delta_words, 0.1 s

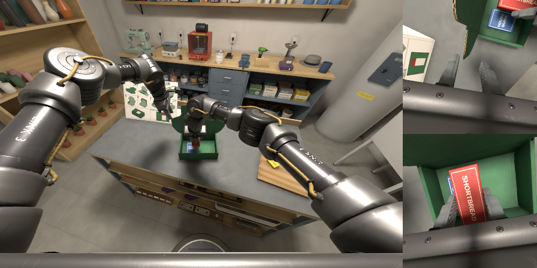R -31 583 511, 0 94 34, 100 0 2, 44. L -171 470 587, 17 98 14, 2 14 -99, 36. Base. Head 0 47. Camera 702, 0 73 68, 100 0 0

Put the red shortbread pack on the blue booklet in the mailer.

R left 29 down 38 away 7 cw 1 close 3 L right 1 B500500500
